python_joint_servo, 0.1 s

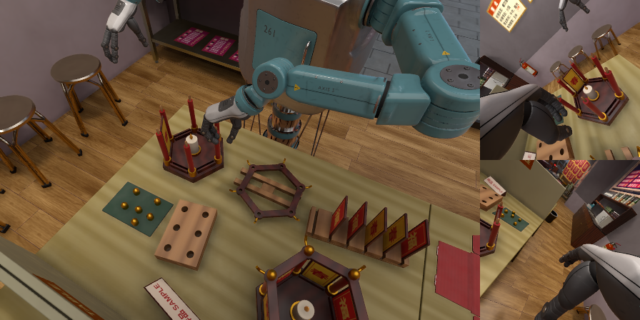R joints 19 104 -24 133 63 -47 53, 400 -380 1035, 0 0 -100, 100 0 0, 96, tips 15 -12 123, 24 105 124, 6 106 125. L joints 95 41 -99 117 67 -49 29, 448 63 1000, 3 2 -100, -57 82 0, 18, tips 15 -30 125, 24 -63 125, 7 -63 126. Torso joints 342. Base. Camera 762 377 1500, -47 -38 -80, -66 75 3
right.servo_j([0.336, 1.819, -0.421, 2.317, 1.103, -0.813, 0.934])
right.gripper.move(0.096)
right.move_thumb(0.015, -0.012, 0.123)
right.move_index(0.024, 0.105, 0.124)
right.move_middle(0.006, 0.106, 0.125)
left.servo_j([1.666, 0.709, -1.725, 2.040, 1.166, -0.855, 0.508])
left.gripper.move(0.018)
left.move_thumb(0.015, -0.030, 0.125)
left.move_index(0.024, -0.063, 0.125)
left.move_middle(0.007, -0.063, 0.126)
torso.move(0.342)
base.move(0.000, 0.000, 0.000)

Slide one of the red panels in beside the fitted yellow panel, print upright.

right.servo_j([0.334, 1.817, -0.420, 2.317, 1.101, -0.815, 0.934])
left.servo_j([1.670, 0.883, -1.754, 2.103, 1.262, -0.803, 0.313])
left.move_thumb(0.015, -0.030, 0.124)
left.move_middle(0.007, -0.063, 0.125)
